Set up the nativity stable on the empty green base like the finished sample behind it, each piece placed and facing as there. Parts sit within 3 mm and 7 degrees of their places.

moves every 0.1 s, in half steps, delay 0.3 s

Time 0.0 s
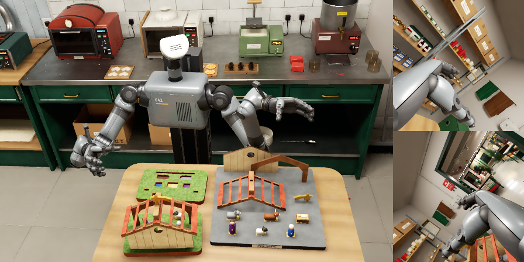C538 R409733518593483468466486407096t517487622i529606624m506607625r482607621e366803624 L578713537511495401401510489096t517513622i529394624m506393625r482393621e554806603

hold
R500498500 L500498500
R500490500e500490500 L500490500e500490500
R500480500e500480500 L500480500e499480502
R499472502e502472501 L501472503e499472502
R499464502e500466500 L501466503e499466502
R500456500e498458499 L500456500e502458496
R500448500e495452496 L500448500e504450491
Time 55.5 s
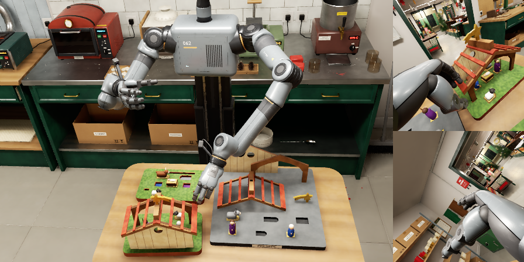C538 R452668525595483472470486406096t517487622i529606623m506607625r482607621e405738629 L489782509465594496528515595037t517480623i526427625m506427624r487460566e577691572

L579528449496506498500
L562526461498504499500
L539518474497504501500
L518508486
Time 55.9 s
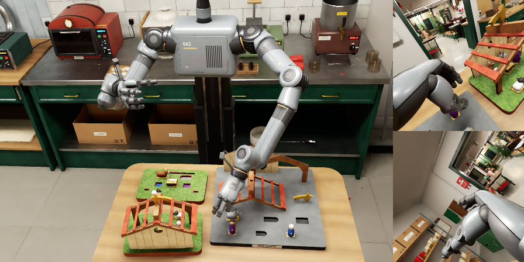C538 R452668525595483472470487406096t517487622i529606623m506607625r482607621e405738628 L508787496467594495534516593037t517480623i526427625m506427624r487460566e584701577

hold
hold
hold
hold
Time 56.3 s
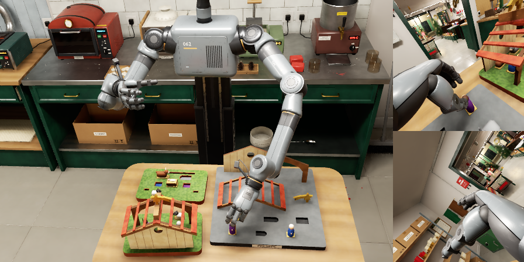C538 R452668525595483472470487406096t517487622i529606623m506607625r482607621e405738628 L518791490467594495536518591037t517480623i526427625m506427624r487460566e585710580

hold
L499516502
L499536502500498500500
L498552504
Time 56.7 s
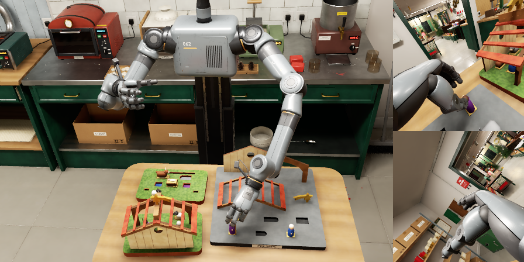C538 R452668525595483472470487406096t517487622i529606623m506607625r482607621e405738628 L518791490467594495536518592037t517480623i526427625m506427624r487460566e585710580

L497554501
L498550499
L500540500
L500522500
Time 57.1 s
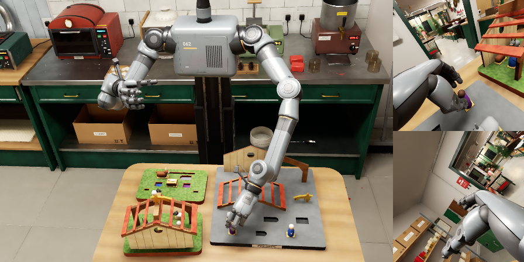C538 R452668525595483472470487406096t517487622i529606623m506607625r482607621e405738628 L517799490467594495536517592037t517480623i526427625m506427624r487460566e582716581

L500506500
L502500501
Lt500497500i500503500m500503500
Lt500495500i499506500m500505500
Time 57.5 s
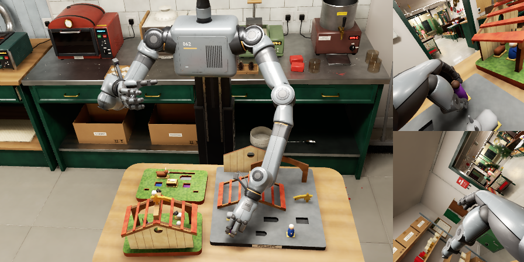C538 R452668525595483472470487406096t517487622i529606623m506607625r482607621e405738628 L517806490467594495535518592037t517480623i526427625m506427624r487460566e576723584

Lt500495500
Lt500496500i499506500m500505500
Lt500496500i499506500m500505500
Lt500496500i499506500m500505500
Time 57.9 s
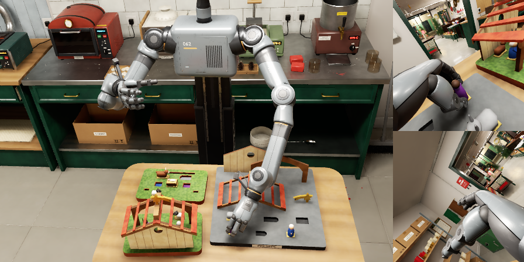C538 R452668525595483472470487406096t517487622i529606623m506607625r482607621e405738628 L517806490467594495535518592030t517477623i526430625m506430624r487460566e577724584

Lt500496500i499506500m500505500
Lt500501500i500502500m500505500
Lm500505500
Lm500502500
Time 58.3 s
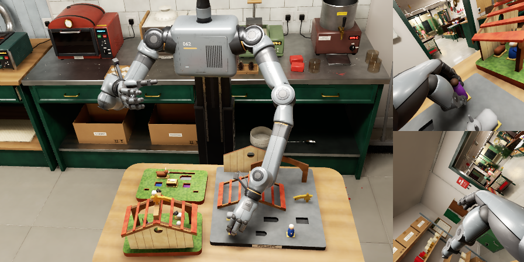C538 R452668525595483472470487406096t517487622i529606623m506607625r482607621e405738628 L517806490467594495535518592021t517473624i525437625m506436624r487460566e577724584

Lt500492499i500505499
Lt501487497i499507498m500502498r500500497
L500498500t501489498i500506499
L500488500t501489497i500506498m500503498r500500497
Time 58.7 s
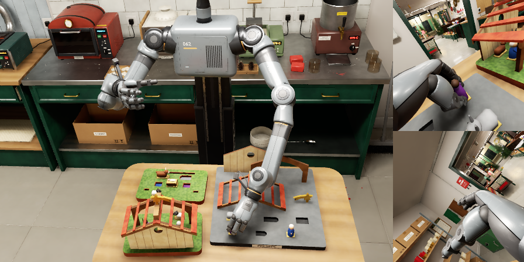C538 R452668525595483472470487406096t517487622i529606623m506607625r482607621e405738628 L517806490467594495535518592020t517475624i525438625m506440625r487460566e577724584

L498476499r500500497
L500470500i499507498r500500497
L500470500t501488497m500504499r500500497
L502480501t502487497i499508497r500500497
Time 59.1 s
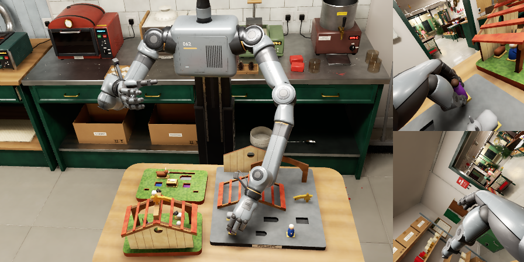C538 R452668525595483472470487406096t517487622i529606623m506607625r482607621e405738628 L517805490467594495535518592017t517473624i525439625m506439624r487460563e577723583

Lm500505498
Lr500499498
Lt502486497
L497496501r500499499
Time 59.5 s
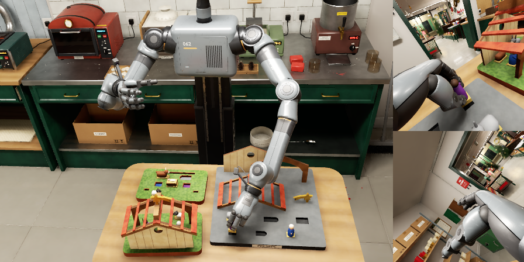C538 R452668525595483472470487406096t517487622i529606623m506607625r482607621e405738628 L518800490467594495535518592016t516472623i525440625m506439624r487460559e581718582

L495484506r500499499
L491470515
L474466541
L454468565498498499500
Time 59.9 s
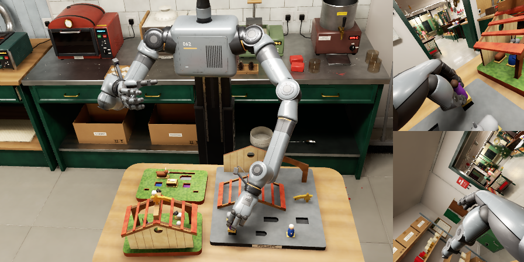C538 R452668525595483472470487406096t517487622i529606623m506607625r482607621e405738628 L517799490467594495535518592016t516472624i525440625m506440624r487459557e582716582

L444480582
L441490589498498499500e507460490
L438498590501498498500e498470490
L437500588501498498500e493486492
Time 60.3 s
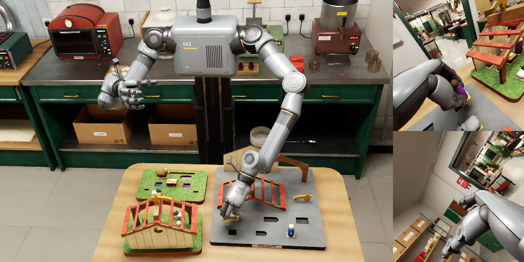C538 R452668525595483472470486406096t517487622i529606623m506607625r482607621e405738628 L510793500467594493534519592016t516472624i525440625m506440624r487458557e587709581

L438506590498498499500e488500492
L439506589498498499500
L439508589498498499500
L438508586498498499500
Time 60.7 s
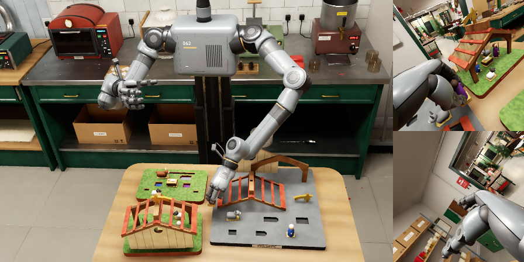C538 R452668525595483472470487406096t517487622i529606623m506607625r482607621e405738629 L497792519468594492533519592016t516472624i525440625m506440624r487458557e588703580

L441512585t503486496r500499499e466526493
L445514580501498498500e461526493
L448514575498498499500e460532497
L452520570498498499500e460538501
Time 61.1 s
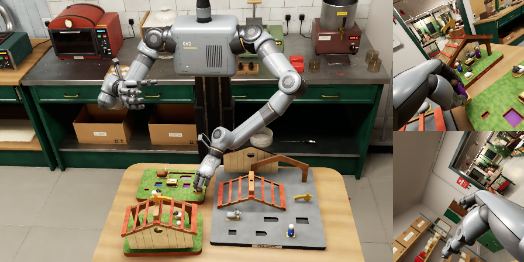C538 R452668525595483472470486406096t517487622i529606623m506607625r482607621e405738628 L484794538469594490531521593016t516472624i525440625m506440624r487458557e584707579

L462522553
L476522533
L489514515
hold
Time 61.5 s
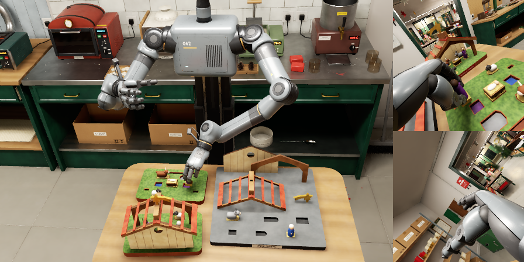C538 R452668525595483472470487406096t517487622i529606623m506607625r482607621e405738629 L473798555470595488530521593016t517472624i525439625m506440624r486457556e574715578

hold
hold
L500508500
L500518500
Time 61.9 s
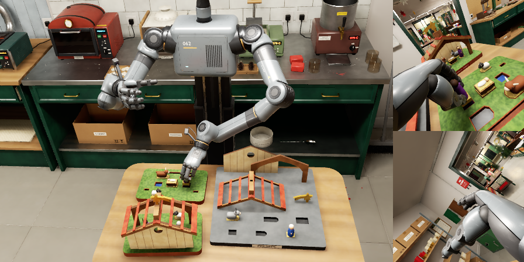C538 R452668525595483472470487406096t517487622i529606623m506607625r482607621e405738629 L471800557469595489530521593016t517472624i525439625m506440624r486457556e572717579

L500522500
L500518500500498500500
L499516502
L500518500e491506500
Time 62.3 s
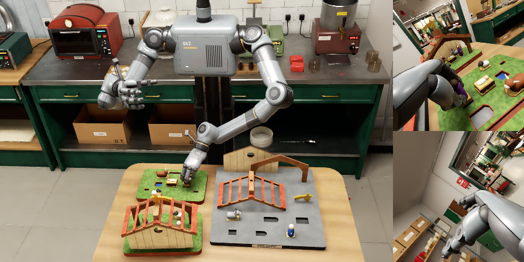C538 R452668525595483472470487406096t517487622i529606623m506607625r482607621e405738629 L471803556470595488530521593016t517472624i525439625m506440624r486457556e572719580

L499510497
hold
hold
hold
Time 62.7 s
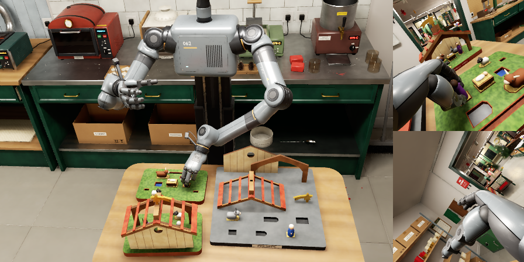C538 R452668525595483472470487406096t517487622i529606623m506607625r482607621e405738629 L471806557470595488529521593016t517472623i525440624m506440624r486457556e570720580

L500502500t502490497i499506498m500503499
Lt501497500i500502500m500501500
Lt500501500i500499500m500499500
Lt500501500i500499500m500499500
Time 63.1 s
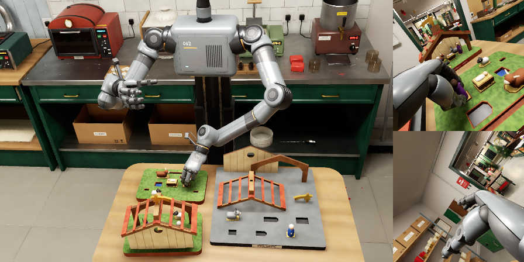C538 R452668525595483472470486406096t517487622i529606623m506607625r482607621e405738629 L471806557470595488529521593016t517472623i525439625m506440624r486457556e570720580

Lt500502500i500498500m500498500
Lt500502500i500498500m500497500
Lt500505500i501493500m500493500r500501502
Lt500508500i501490500m500490500r500501505
Lt500505500r500501505
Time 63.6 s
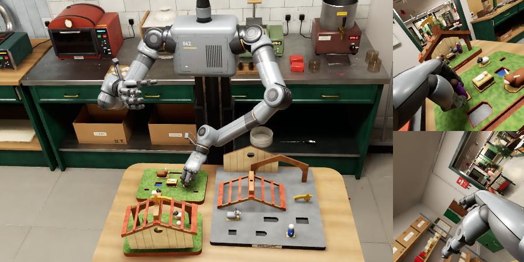C538 R452668525595483472470487406096t517487622i529606623m506607625r482607621e405738629 L471806557470595488529521593020t517474624i525437625m506438624r486457556e570720580

Lt500502500r500501505
Lm500498501r500501505
Lr500501505
L503496499m500499500
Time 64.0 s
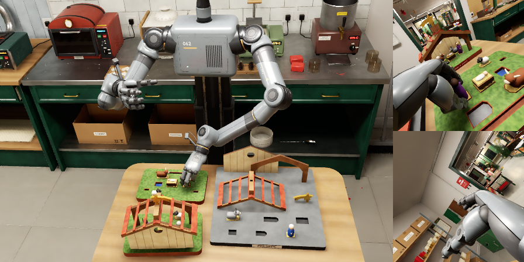C538 R452668525595483472470487406096t517487622i529606623m506607625r482607621e405738629 L471806557470595488529521593036t517480624i526428625m506429624r487458560e570721580

L509486495
L519472487500496500500
L539462472503492499500
L560456457505488498500e547452493
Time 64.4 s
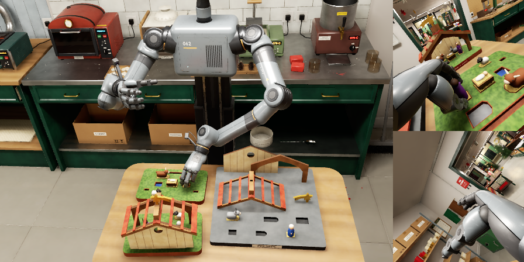C538 R452668525595483472470487406096t517487622i529606623m506607625r482607621e405738629 L471806557470595488529521593037t517480624i526427625m506427625r487460566e570720580

L573454448505484498500e553444496
L579456444505484498500e554446503
L580458442505484498500e554446507
L582462441505482498500e550452512
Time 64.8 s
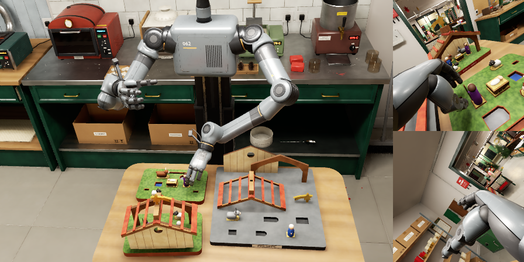C538 R452668525595483472470486406096t517487622i529606623m506607625r482607621e405738629 L481797549471595488523519596038t517480624i526427625m506426624r487460566e581711579

L582464441505482498500e546454515
L583468439505482498500e542454515
L583472439505482498500e535454514
L586478439505482498500e532464517
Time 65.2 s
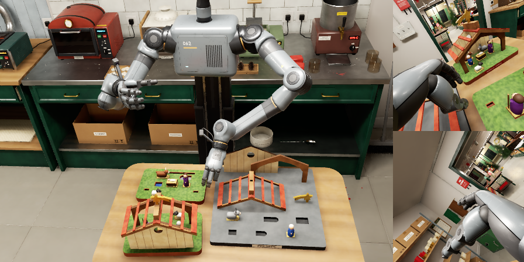C538 R452668525595483472470487406096t517487622i529606623m506607625r482607621e405738629 L499789537474596489511515598038t517480624i526427625m506426624r487460566e592700581

L587484437504482497500e527470517
L589490438504482497500e522472515
L586494439505482498500e514474509
L586498439505482498500
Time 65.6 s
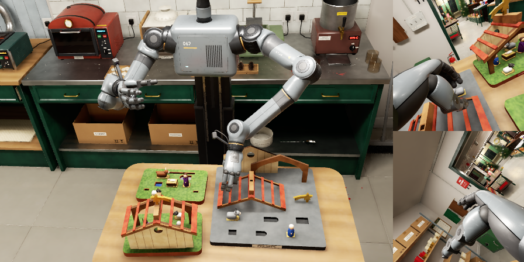C538 R452668525595483472470487406096t517487622i529606623m506607625r482607621e405738629 L515783525476596489499511599038t517480624i526427625m506426624r487460566e598693584

L587506437505482498500
L587510437505482498500
L586514439505482498500e494496495
L585518440505482498500e487498490
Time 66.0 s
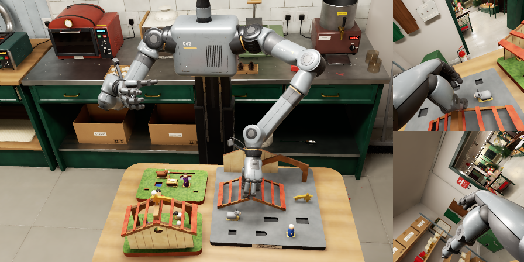C538 R452668525595483472470487406096t517487622i529606623m506607625r482607621e405738629 L534782512479597490486507599038t517480624i526427625m506426624r487460566e601688586

L580522442504482497500
L576524445504484497500
L573526448504484497500
L567528452504486497500
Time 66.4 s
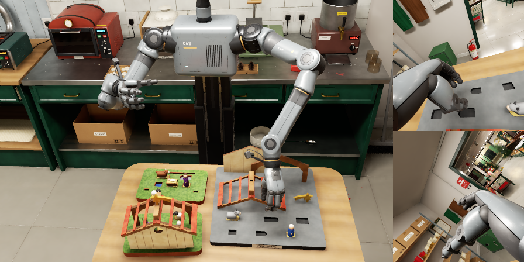C538 R452668525595483472470486406096t517487622i529606623m506607625r482607621e405737629 L552785498481598492473503596038t517480624i526427625m506426624r487460566e600688585

L549530466504490497500
L529526480501494498500
L512516492
L503506499
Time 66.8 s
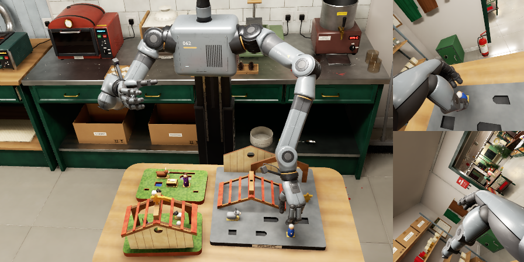C538 R452668525595483472470487406096t517487622i529606623m506607625r482607621e405737629 L568791487483598493463500593038t517480624i526427625m506426624r487460566e595692582

hold
L500498500500498500500
hold
hold
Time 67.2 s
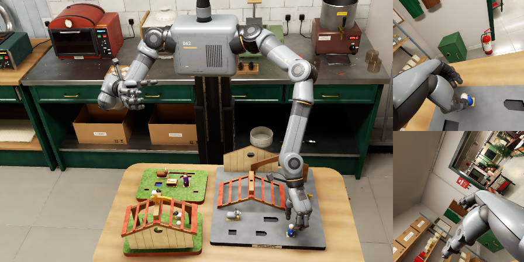C538 R452668525595483472470487406096t517487622i529606623m506607625r482607621e405737629 L572795484484598493460500592038t517480624i526427625m506426624r487460566e592696581

L499514502
L501530503e487520494
L502544501
L500548500499498502500
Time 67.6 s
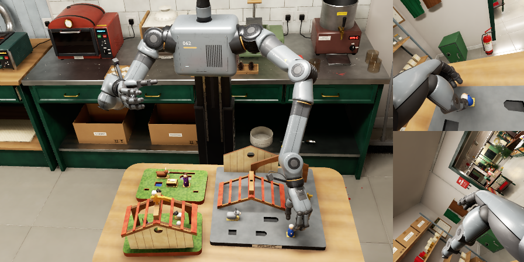C538 R452668525595483472470487406096t517487622i529606623m506607625r482607621e405737629 L572795484484598493459500591038t517480624i526427625m506426624r487460566e592696581

L500544500
L502534501
L502518501
L499506502
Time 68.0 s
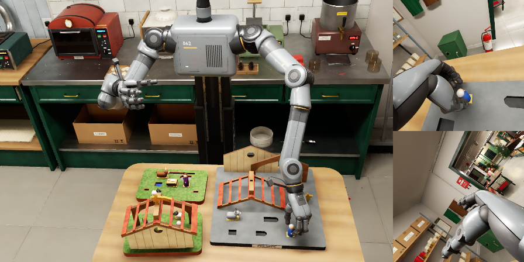C538 R452668525595483472470487406096t517487622i529606623m506607625r482607621e405738629 L572803484484598493459500591038t517480624i526427625m506426624r487460566e589702580

hold
L500500500t500497500i500504500m500502500
Lt500494500i499506500m500505500
Li499506500
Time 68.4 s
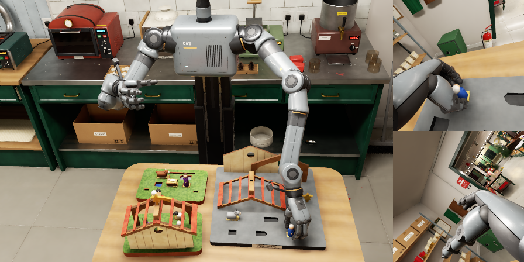C538 R452668525595483472470486406096t517487622i529606623m506607625r482607621e405738629 L572808484483598493459500591038t517480624i526427625m506426624r487460566e587706580

Lt500495500i499506500m500505500
Lt500496500i499506500m500505500
Lt500501500i499506500m500505500
Lt500501500i499507500m500505500
